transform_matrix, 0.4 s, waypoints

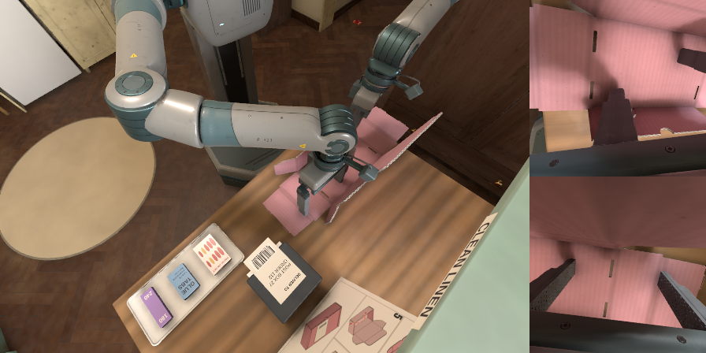R 711 -87 16, 8 1 -100, 20 -98 0, 126. L 609 75 28, 8 -27 -96, 44 -86 28, 0. Base. Camera 870 -313 633, -41 18 -89, 51 86 -6
right matrix: 0.977 0.200 0.076 0.711 0.200 -0.980 0.015 -0.087 0.078 0.001 -0.997 0.016; gripper: 0.126
left matrix: 0.897 0.436 0.078 0.609 0.440 -0.857 -0.269 0.075 -0.050 0.276 -0.960 0.028; gripper: 0.000
base: 0.000 0.000 0.000

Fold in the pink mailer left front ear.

right matrix: 0.974 0.215 0.073 0.709 0.215 -0.977 0.003 -0.088 0.072 0.013 -0.997 0.006
left matrix: 0.904 0.336 0.264 0.662 0.420 -0.812 -0.405 0.157 0.078 0.477 -0.875 0.067
